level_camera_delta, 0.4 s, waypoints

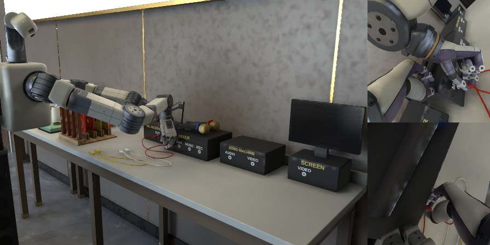R -89 480 1603, -30 87 38, 51 49 -71, 7, tips 12 36 124, 24 58 126, 6 58 125, -10 42 56, -22 42 51. L -85 396 1667, 43 89 17, -90 41 16, 10, tips 15 -35 124, 24 -60 126, 6 -60 125, -10 -40 66, -22 -39 60. Base. Camera 1326, 0 22 97, 100 0 0

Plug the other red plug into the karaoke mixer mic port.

R513500515501500499493t505521492i498487495m500492496r500500500l501499501 L501510500499500501516t507516503i500500499m501500500r500500500l500500500 B500500500
